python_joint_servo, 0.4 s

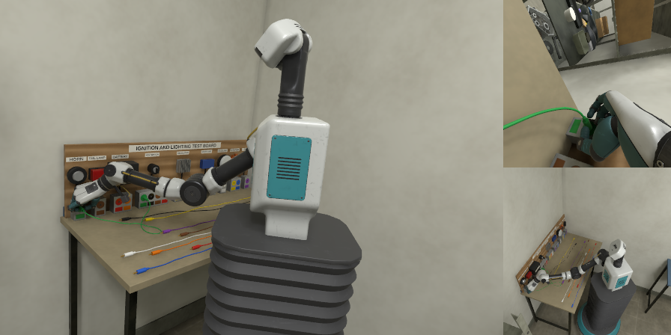R joints 46 7 56 22 -52 -73, 718 -288 45, 47 -36 -81, 62 79 0, 9, tips 18 30 106, 18 64 107, 6 44 71, -10 41 63, -22 40 56. Torso joints 339. Base. Camera 67 838 555, 2 -97 -22, -99 -5 12
arm.servo_j([0.801, 0.123, 0.971, 0.391, -0.906, -1.276])
arm.gripper.move(0.009)
arm.move_thumb(0.018, 0.030, 0.106)
arm.move_index(0.018, 0.064, 0.107)
arm.move_middle(0.006, 0.044, 0.071)
arm.move_ring(-0.010, 0.041, 0.063)
arm.move_little(-0.022, 0.040, 0.056)
torso.move(0.339)
base.move(0.000, 0.000, 0.000)

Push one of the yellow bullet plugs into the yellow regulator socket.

arm.servo_j([0.792, 0.120, 0.990, 0.385, -0.915, -1.269])
arm.move_thumb(0.019, 0.030, 0.106)
arm.move_index(0.018, 0.065, 0.107)
arm.move_middle(0.006, 0.044, 0.074)
arm.move_ring(-0.010, 0.040, 0.066)
arm.move_little(-0.021, 0.040, 0.059)
base.move(0.000, 0.000, -0.001)
